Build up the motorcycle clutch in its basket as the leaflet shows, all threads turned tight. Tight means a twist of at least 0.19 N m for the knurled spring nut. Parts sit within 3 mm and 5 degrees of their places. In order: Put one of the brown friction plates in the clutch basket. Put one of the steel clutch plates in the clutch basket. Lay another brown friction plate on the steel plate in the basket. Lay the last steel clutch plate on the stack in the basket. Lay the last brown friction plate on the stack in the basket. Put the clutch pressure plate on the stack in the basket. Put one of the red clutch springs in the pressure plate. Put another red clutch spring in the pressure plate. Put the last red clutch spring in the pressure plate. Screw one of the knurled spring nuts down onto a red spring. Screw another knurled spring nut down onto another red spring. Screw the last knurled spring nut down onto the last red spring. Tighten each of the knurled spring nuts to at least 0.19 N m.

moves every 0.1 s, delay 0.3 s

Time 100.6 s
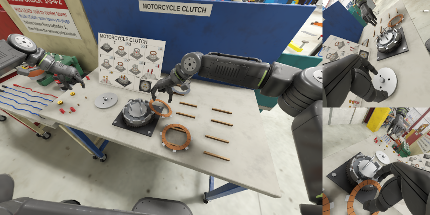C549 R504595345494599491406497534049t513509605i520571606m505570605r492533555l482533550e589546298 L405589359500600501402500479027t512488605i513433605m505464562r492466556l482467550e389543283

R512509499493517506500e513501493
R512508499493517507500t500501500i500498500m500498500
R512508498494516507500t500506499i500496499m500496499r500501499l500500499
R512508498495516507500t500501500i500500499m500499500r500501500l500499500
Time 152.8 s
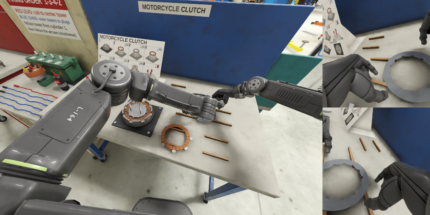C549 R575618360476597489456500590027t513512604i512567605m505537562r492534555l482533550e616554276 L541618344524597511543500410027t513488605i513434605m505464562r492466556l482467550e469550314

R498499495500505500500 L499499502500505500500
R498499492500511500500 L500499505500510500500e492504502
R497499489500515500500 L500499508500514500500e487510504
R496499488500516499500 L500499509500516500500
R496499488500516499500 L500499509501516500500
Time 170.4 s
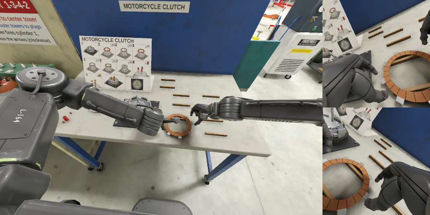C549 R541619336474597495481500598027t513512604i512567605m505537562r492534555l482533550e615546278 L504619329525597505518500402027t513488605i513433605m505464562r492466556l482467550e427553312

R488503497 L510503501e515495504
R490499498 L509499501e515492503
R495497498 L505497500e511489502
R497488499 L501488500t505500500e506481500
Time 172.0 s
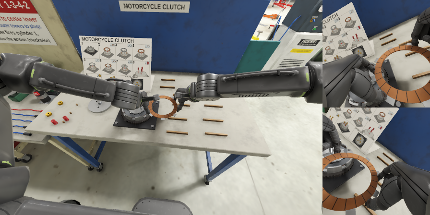C549 R515598344475597496486500599027t511512605i513568605m505537562r492534555l482533550e594532293 L484598339526597503514500401028t513489605i512433605m505464562r492466556l482467550e403534296

R455497514501502501500t505501500e455502516 L457497517500502500500i501502500
R459502512501502501500e459507514 L461502515500502500500
R466509510500503501500e463511512 L468509513500503500500
R478519505500504501500i501498501e474514509 L480520509501504500500e492517493
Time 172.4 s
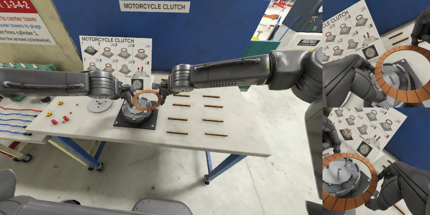C549 R498596350475597497489500599027t512512604i513567605m505537562r492534555l482533550e578532300 L467596346526596503511500401028t513488605i513433606m505464562r492466556l482467550e392537285

R490528500501504500500t505502500 L492528505501504501500t504498500e496518500
R497529497501504500500 L499529502501504501500e501515505
R500525497i501498500 L502524501
R500515497500502501500 L502515500500502500500
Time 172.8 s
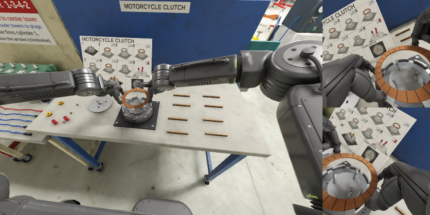C549 R488601353474597497493501600028t512511604i512567606m505537562r492534555l482533550e568537303 L456601351527596502507500400027t513489605i513433605m505464562r492466556l482467550e388542281

Rt505502500 Lt503497499
Ri501498499
Rt506503500 L502499498
hold
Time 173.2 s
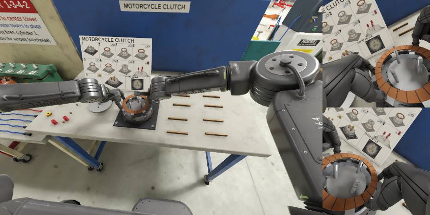C549 R487609353474597499496500600028t512511604i512567606m505537562r492534555l482533550e567540304 L456609351526597501504500400027t513488605i513433605m505464562r492466556l482467550e388545282

Lt504498500
R502501499 L502501498
R504503499 L502502498
R505502499 L501502498t504499501
R505501499t504502500 L500500498500499500500t503499501
R504500499t503502500 L499499498
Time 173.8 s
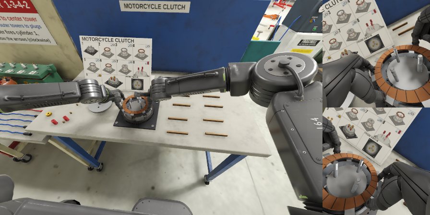C549 R488609353474596499496500600027t513512604i513566605m505537562r492534555l482533550e567541304 L456610351526597501504500400026t513487604i513433605m505464562r492466556l482467550e388545282

R504499499t501501500i499501500 L498499498
R504499499 L498499499t501500500
R504498499t499500500 L498499499t499501500
Rt498499500 Lt497501500i499500500
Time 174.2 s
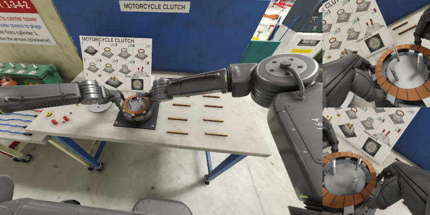C549 R489610353474596499496500600024t516514605i513565605m505537562r492534555l482533550e568541304 L455610351526596501505500400025t515487605i513434605m505464562r492466556l482467550e388545282

Rt497498500 Lt497501500i499499500
Rt497498500 L500499499
hold
hold
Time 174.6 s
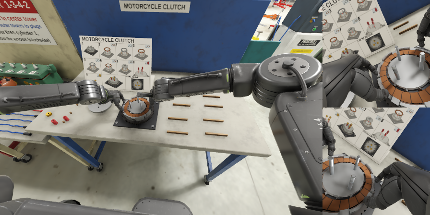C549 R490610353474596499496500600025t515514605i512566605m505537562r492534555l482533550e569541304 L455610351526596501505499400025t514487605i513435605m505464562r492466556l482467550e388545281

hold
hold
R502500498 L502499498
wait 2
R502499499
hold
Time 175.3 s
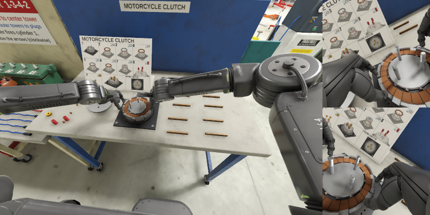C549 R490610353474597499496500600026t513512605i512566605m505537562r492534555l482533550e569541304 L455610351526596501505500400026t513487605i512434605m505464562r492466556l482467550e388545281

hold
hold
R503480499 L498479499
R509462498500500499500e509475493 L492460499501501501500
R523453496501501496500e516467489 L477452500500502504500
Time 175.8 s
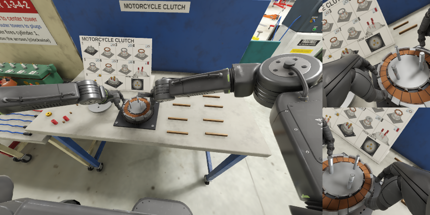C549 R490610353474597499496500600026t513512605i512566605m505537562r492534555l482533550e569541304 L455610351526596501505500400026t513487605i512434605m505464562r492466556l482467550e388545281

R537457494501502493500e523466485 L462457501500502507500
R546468494500503490500 L454470504500503509500
R545480495499503490500 L455481504500503510500
R532490497499502493500 L469491503
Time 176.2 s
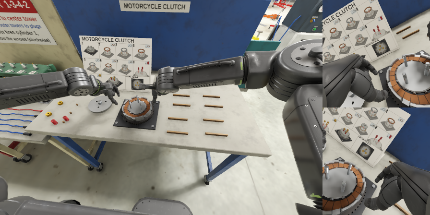C549 R497596352478598500497499600026t513512605i512566605m505537562r492534555l482533550e575531300 L447596351522597501503500400026t513487605i512434605m505464562r492466556l482467550e384543275

hold
hold
L500499499500500501500
R501500498
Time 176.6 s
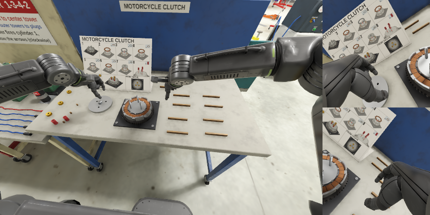C549 R509591351487599500500500600026t513512605i512566605m505537562r492534555l482533550e582526296 L434591353514599500500500400026t513487605i512434605m505464562r492466556l482467550e381544269

hold
hold
Lt500503500i501496501m500500504
Lt500510501i503489501m499496519
Lt500517500i504485500m499477536
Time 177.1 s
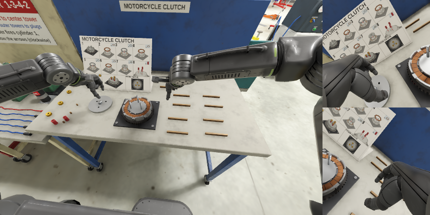C549 R510591351487599500500500600026t513512605i512566605m505537562r492534555l482533550e582526296 L434591353513599500500500400026t513487605i512434605m505464562r492466556l482467550e381544269

Lt500519498i505482498m500456537
Lt500514498i505487498m501455524
Lm501467508
Lm501483500
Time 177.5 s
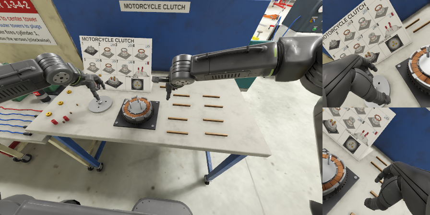C549 R510591351487599500500500600026t513512605i512566605m505537562r492534555l482533550e582526296 L434591353513599500500500400058t513503605i516418606m504445598r492466556l482467550e381544269

hold
R502499498500499500500 L500500500500501500500t500494501i500502501m500503500
R507499496501494499500 L495505504500505501500t500488501i500508501m500511500
R512499493501488499500 L489510509500509503500t500485501i500512501m500512500
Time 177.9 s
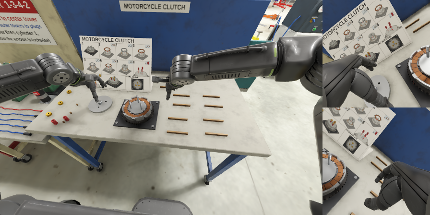C549 R510591351487599500500500600026t513512605i512566605m505537562r492534555l482533550e582526296 L434591353513599500500500400081t513510603i520411604m505411605r492466556l482467550e381544269

R516499491501483498500 L485514513500512504500t500488500i500512500m500512500
R519498490500480498500 L484515514501513504500t500489500i500511500m500512500
R520498490500479498500e524500487 L483515514501513504500t500494500i500511500m500512500
R520498489501479498500 L483515513501513504500t500493500i500510500m500505500
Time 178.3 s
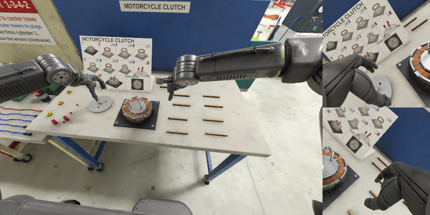C549 R513591349489599499487500599026t513512605i512566605m505537562r492534555l482533550e587526294 L431594356511599499491500400060t513496605i520423606m505423605r492466556l482467550e382544270

R519498489501480498500 L483515513501513504500i500504500m500504500e505500510
R519499488501480498500 L484515513502512504500t500498500e506499512
R519499489501479498500 L485517513502512504500t500490499i500504500m500507499r500500498l501500499
R519499489501479498500 L486519511502511503500t500499500i500502500m500501500r500501500l501500500
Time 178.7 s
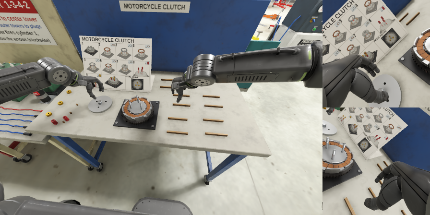C549 R520590346492600497462499592026t513512605i512566605m505537562r492534555l482533550e596526289 L424600361506600498474499403041t513488605i520434606m505433605r492466556l482467550e383545273

R520499489501479498500 L489521509502509502500t500491499i500506499m500504499r500500499l500500499
R520498488501479498500 L490523507501507502500t500504500i500499499m500498500r500500501l500500501
R520498488502479498500 L494525504501505502500i500499500
R519499489502479498500 L497523502
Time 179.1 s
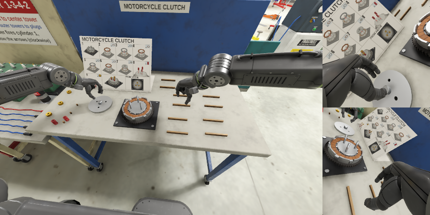C549 R527590342496600497439500579026t513512605i512566605m505537562r492534555l482533550e604529284 L418608366502600499461500408033t513483604i520437605m505437605r492466555l482467549e384546276

R519499489502479498500 L499516501
R519499489502480499500
R517499489502482499500
R515499491501485499500
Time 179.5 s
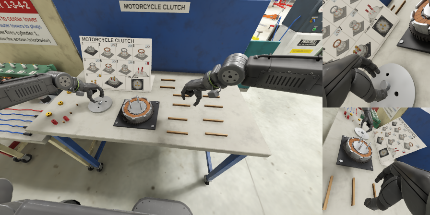C549 R534590338499600499421500561026t513512605i512566605m505537562r492534555l482533550e611534279 L416616367500600500457500410037t513486604i520436605m505436605r492466556l482467550e386549279

R509499494501490499500
Re501501499
hold
hold
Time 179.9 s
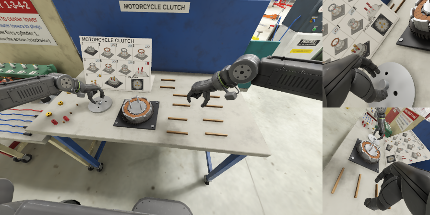C549 R539590335500600501410499544026t513512605i512566605m505537562r492534555l482533550e615538276 L416617368500600500457500410038t513486604i520436605m505436605r492466556l482467550e386549279

hold
L500506498t500497500i500503500m500502500
L500513499500499500500t500491500i500508500m500508500
L500514499t500488500i500512500m500511500
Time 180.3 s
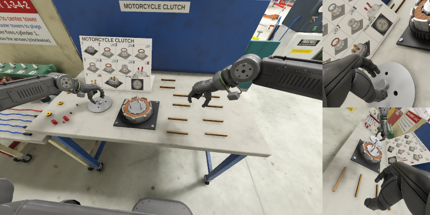C549 R539590335500600501410500543026t513512605i512566605m505537562r492534555l482533550e615537276 L416617368500600500457500410038t513486604i520436605m505436605r492466556l482467550e386549279

L500510499t500489500i500511500m500511500
Lt500497500i500506500m500504500
Lt500501500i500501500m500499500
Lt501490497i499506498m500504498r500500499l500500499
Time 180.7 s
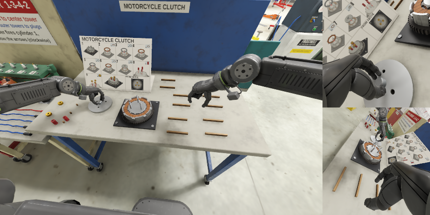C549 R539590335500600501410500543026t513512605i512566605m505537562r492534555l482533550e615537276 L416621368500600500458500409018t513476604i520446606m505445605r492466556l482467550e386551280

Lt502478492i498512496m499510496r500500497l500500498
Lt503476490i498514495m499512495
L501497499500499501500l501500498
L501488499t503476491i498514495m500512495r500500498l501499498
L503476498500498500500t503477491r500500498
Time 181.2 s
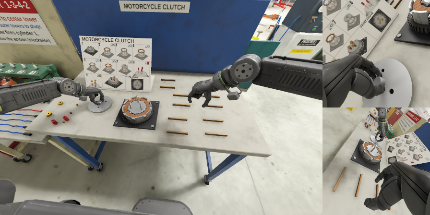C549 R539590335500600501410500543026t513512605i512566605m505537562r492534555l482533550e615537276 L416622368500600500458500409014t513474604i520448605m505447605r492466553l482467548e386551280

L509464496500493500500t502476490i497515494r500500498l500500498
L516457494500487500500t502477491i497513495r500500498l500500498
L521458493500482500500t502480493i497512496m500511496r500500498
L524461493501480500500t502481493i497511496m500510496r500500498l500500498
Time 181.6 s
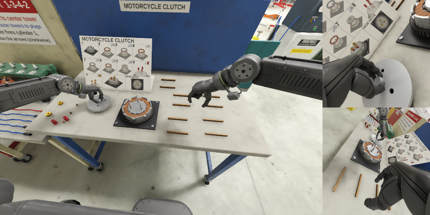C549 R539590335500600501410500543026t513512605i512566605m505537562r492534555l482533550e615537276 L417615367500600500461500408014t513474604i521449605m505447605r492466551l483466546e386549278

L528466492501479500500t502482494i498510496r500500498
L532470491500478500500t502483494m499509496r499499498l500499499
L538475488500478500500t502484495i498509497m499508497l500499499
L543479486500478500500t502485495
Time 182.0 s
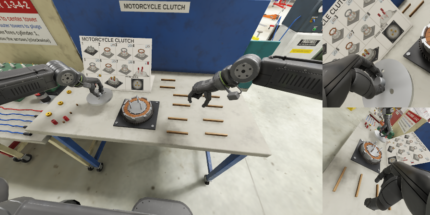C549 R539590335500600501410500543026t513512605i512566605m505537562r492534555l482533550e615537276 L425601365500600500484500401014t512475604i520448605m506447605r492466549l482466544e385544277

L550484484500479500500t502484495i498509497r500499499l500499499
L555488484500479499500e532477533
L558492483500479499500e539474536
L558494482500479500500e546471536
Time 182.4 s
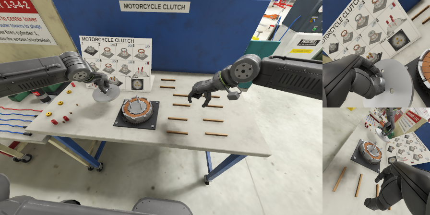C549 R539590335500600501410500543026t513512605i512566605m505537562r492534555l482533550e615537276 L440594361499600500511500401014t513475604i520448605m505447605r491465548l482465543e390539283

L556495482500481500500e552466532
L550498484500483500500e557462526
L538502488500487500500e550468518
L524506492500491500500e538479512
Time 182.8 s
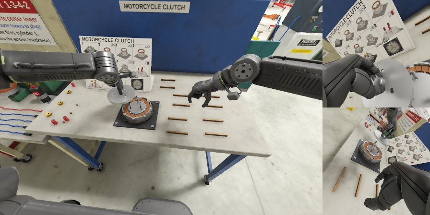C549 R539590335500600501410500543026t513512605i512566605m505537562r492534555l482533550e615537276 L461592355500600500536500407014t513475604i520448605m505447605r492465547l482465543e405528296

R500499499 L511506495e521489506
L503503498500498499500
hold
hold
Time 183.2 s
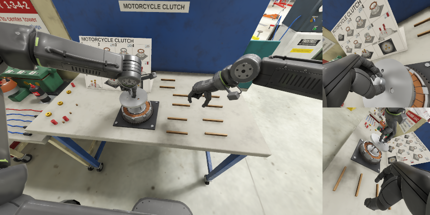C549 R539590335500600501410500543026t513512605i512566605m505537562r492534555l482533550e614537276 L471594352499600500548501412014t513475604i520448605m505447605r492465547l482465543e419519301

L500498498
Lt500484495r500499500
L500499499500502500500
L500500500500504500500
L499502500500504500500
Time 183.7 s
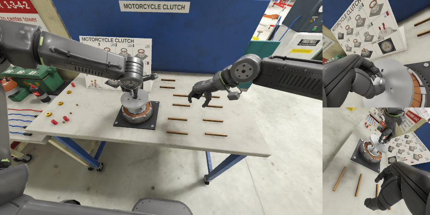C549 R539590335500600501410500543026t513512605i512566605m505537562r492534555l482533550e615537276 L472594352500600500549500413014t513475604i520448605m505447605r492465547l482465543e420519301

L499505500500503500500
L500508499500502500500
L500509499
L500507499
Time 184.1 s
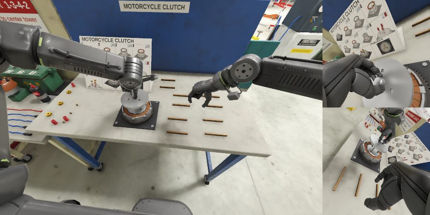C549 R539590335500600501410500543026t513512605i512566605m505537562r492534555l482533550e615537276 L472595352500600500545500411014t512475604i520448605m505447605r492464547l482465543e419520301

hold
hold
hold
hold
